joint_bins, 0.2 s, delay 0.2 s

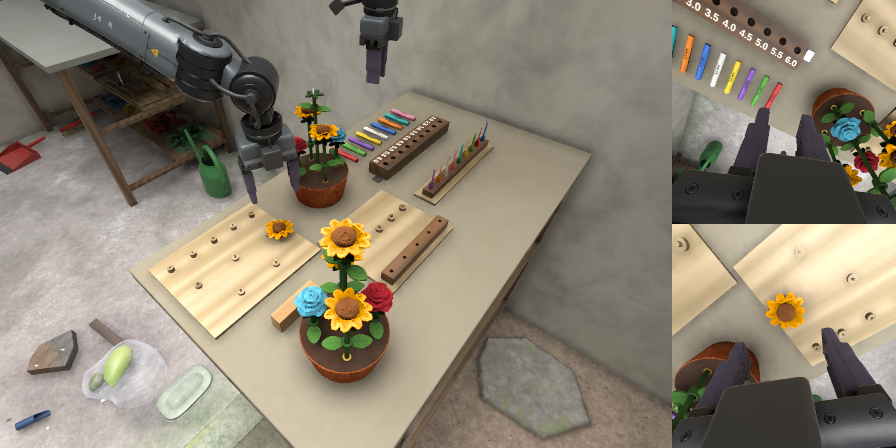R joints -11 27 -57 96 -12 -67 67, 154 -93 137, 0 1 -100, 9 -100 -1, 74. L joints 3 53 -113 125 44 -68 111, -19 189 252, 0 1 -100, 75 -66 0, 30. Torso joints 782. Base. Camera 723 -150 601, -67 22 -71, 32 95 -2

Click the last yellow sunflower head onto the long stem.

131 123 126 111 132 138 125 201 128 128 128 128 128 128 128 82 128 128 128 128
